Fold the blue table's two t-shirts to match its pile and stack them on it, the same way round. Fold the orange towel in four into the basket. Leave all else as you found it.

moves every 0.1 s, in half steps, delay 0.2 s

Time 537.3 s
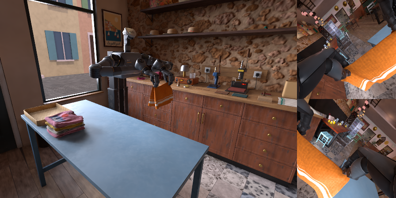C517 R507565555520597486581476446000t516541623i524547624m506551625r487548621e394537540 L539567594518597487428522566000t515461624i524447624m506446625r487453621e549538701

B468500500
B478500500
B488500500
hold
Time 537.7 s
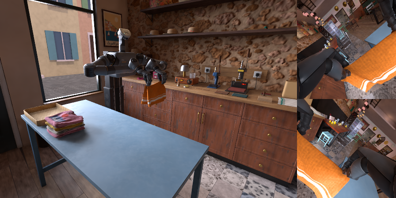C517 R496565565520597486581475446000t516541623i524547624m506551625r487548621e383537549 L527567604518597487428522566000t515461624i524447624m506446625r487453621e538538710

B500500496
B501500489
B500500481
B500500475
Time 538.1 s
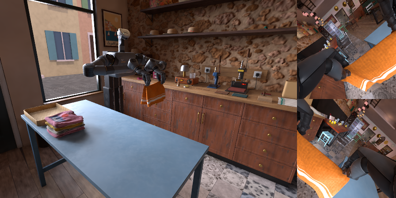C517 R495566564519597486580476445000t516541623i524547624m506551625r487548621e381537550 L527568602517598487429522567000t515461624i524447624m506446625r487453621e538538709

R494498499 L494498499 B500500470
B500500464
B500500459
B500500454
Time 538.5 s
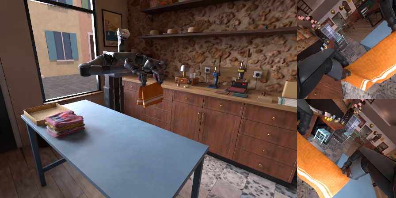C517 R484566557518597484575476438000t516541623i524548624m506551625r487548621e370537554 L519568593516597485435522573000t515461624i524447624m506446625r487453621e540538698

B500500449
R496498502 L497498500 B500500443
B500500439
B500500435
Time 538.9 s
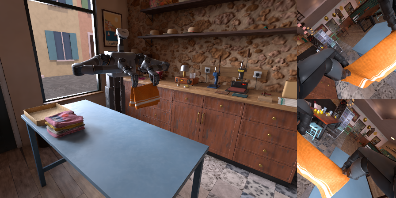C517 R462566547515597481563476426000t516541623i524548624m506551625r487548621e351537562 L503568575513598482449522583000t515461624i524447624m506446625r487453621e542538678

B500500431
R500500500 B500500427
B500500424
R497500501 L497498501 B500500421
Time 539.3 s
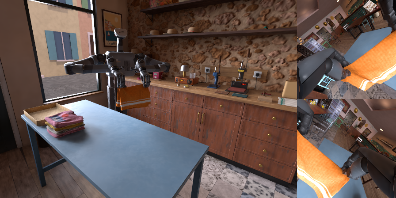C517 R437566541511597479548476416000t516541623i524548624m506551625r487548621e329537578 L483568561510598480465522591000t515461624i524447624m506446625r487453621e540538652

B500500419
B500500417
L500500500 B500500416
Ri498481491 B500500415
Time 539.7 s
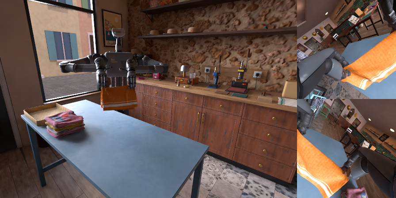C517 R404566539506597477526476407000t516541623i524548624m506551625r487548621e308537602 L453568548505598478488522597000t515461624i524447624m506446625r487453621e530538622

B500500414
B500500414
Rt505532483m500488494 B500500415
B500500417
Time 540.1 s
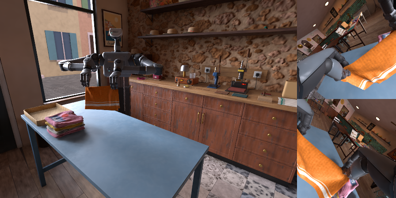C517 R369566547499597476501476403000t516541623i524548624m506551625r487548621e293537632 L419568543499598478513522597000t515461624i524447624m506446625r487453621e512538595

B500500418
B500500420
B500500422
B500500425
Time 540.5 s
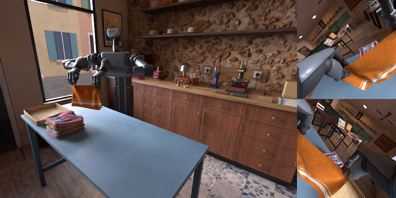C517 R339566563493597477477476406000t516541623i524548624m506551625r487548621e286537664 L386568546494598479537522590000t515461624i524447624m506446625r487453621e489538573

B500500429
B500500433
B500500437
B500500441
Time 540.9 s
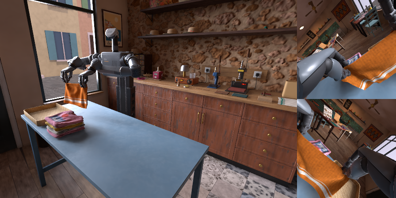C517 R313566585488597479455476414000t516541623i524548624m506551625r487548621e286537693 L355568557489598481557522579000t515461623i524447624m506446625r487453621e465538560

B500500446
R502500499 B500500451
B500500456
B500500462
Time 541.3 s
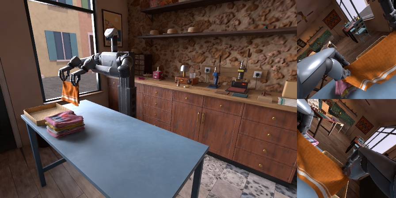C517 R301566600485597481443476421000t516541623i524548624m506551625r487548621e291537714 L339568567486598483568522570000t515461623i524447624m506446625r487453621e445538553

B500500468
R501498499 L504498499 B500500474
B500500479
Ri498481490 L501500499 B500500486
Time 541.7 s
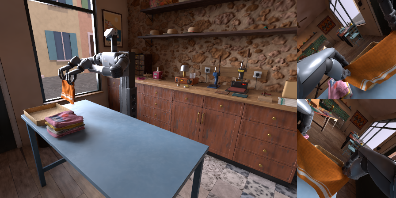C517 R294566612483597483435476428000t516541623i524548624m506551625r487548621e296537726 L328568575485598484575522562000t515461623i524447624m506446625r487453621e432538551

R501500499 L501500499 B500500492
hold
hold
hold
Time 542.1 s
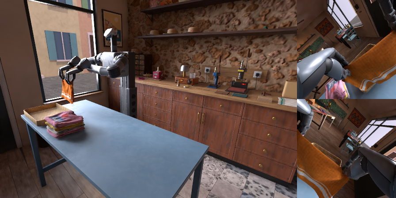C517 R293566616483597483433476430000t516541623i524548624m506551625r487548621e297537730 L326568578484598485577522560000t515461623i524447624m506446625r487453621e429538550

hold
hold
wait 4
R500508500500498500500 L503506503500498500500
R500516500501496499500 L505514507501496499500
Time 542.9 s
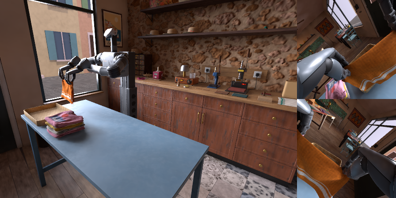C517 R293566616483597483433476429000t516541623i524548624m506551625r487548621e297537729 L326568578484598485577522560000t515461623i524447624m506446625r487453621e429538550

R499524501501494499500 L508524510501494499500
R497530500501492499500 L509532511501492499500
R497532500501492499500 L509534514501492499500
R497534500501492499500 L509532514501492499500
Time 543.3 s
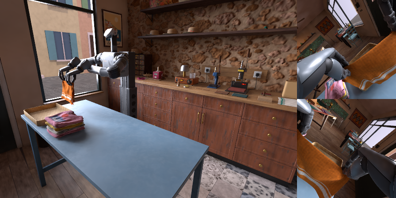C517 R293570616484597483436477427000t516541623i524548624m506551625r487548621e298538731 L327572579485598485575521563000t515461623i524447624m506446625r487453621e428541551

R499534499501492499500 L511532512503492497500
R500534500501492499500 L512532514503492497500
R500532500501490499500 L512534514501490499500
R499532499503490500500 L511532512501490499500e492514506
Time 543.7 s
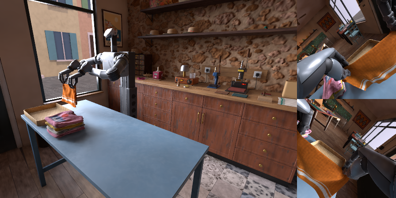C517 R292577615486598484440479423000t516541623i524548624m506551625r487548621e299540733 L329579582488598486571519568000t515461623i524447624m506446625r487453621e427546553

R499528499501494499500 L508526510501494499500
R500518500501496499500 L506516505501496499500
R500508500 L504510504
L501502501
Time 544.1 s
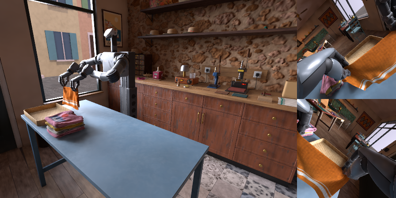C517 R292584615489598484445481419000t516541623i524548624m506551625r487548621e300542733 L331586584490598486567517573000t515461623i524447624m506446625r487453621e426549554

hold
hold
hold
hold
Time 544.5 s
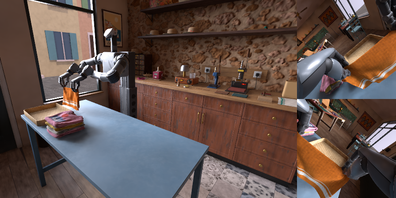C517 R292585615489598485445481419000t516541623i524548624m506551625r487548621e300542733 L332586585490599486567517573000t515461623i524447624m506446625r487453621e426549554

hold
hold
hold
hold
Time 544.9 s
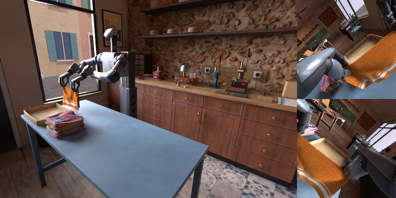C517 R292585615489598485445481419000t516541623i524548624m506551625r487548621e300542733 L332586585490599486567517573000t515461623i524447624m506446625r487453621e426549554

hold
hold
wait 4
R501500499 B504500499
B516500499
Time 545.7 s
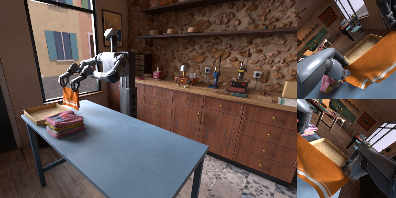C517 R292585615488598485445481419000t516541623i524548624m506551625r487548621e300542733 L332586585490599486567517573000t515461623i524447624m506446625r487453621e426549554

B530500499
B536500500
B531500500
B517500500
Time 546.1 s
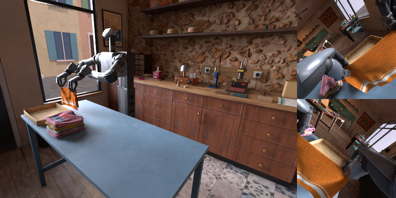C517 R282585607489598485445481419000t516541623i524548624m506551625r487548621e292542726 L322586576490599486567517573000t515461623i524447624m506446625r487453621e418549547

hold
hold
hold
hold
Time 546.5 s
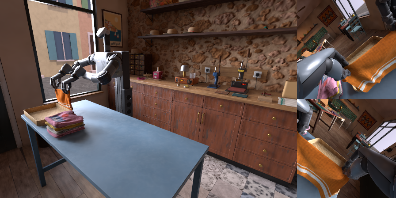C517 R281584606488598485445481419000t516541623i524548624m506551625r487548621e289542723 L321586575490599486567517572000t515461623i524447624m506446625r487453621e415549544

hold
hold
hold
hold
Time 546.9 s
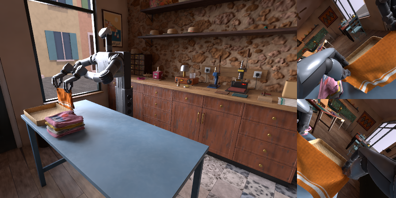C517 R280585605489598485445481419000t516541623i524548624m506551625r487548621e289542723 L319587574490599487567517573000t515461623i524447624m506446625r487453621e415549544

hold
hold
hold
hold
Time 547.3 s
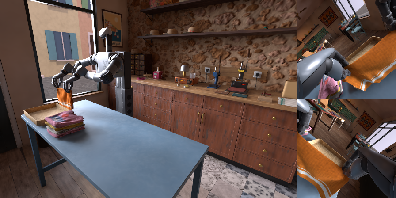C517 R281585605488598485445481419000t516541623i524548624m506551625r487548621e289542723 L320586575490599486567517573000t515461623i524447624m506446625r487453621e415549544

hold
hold
hold
hold
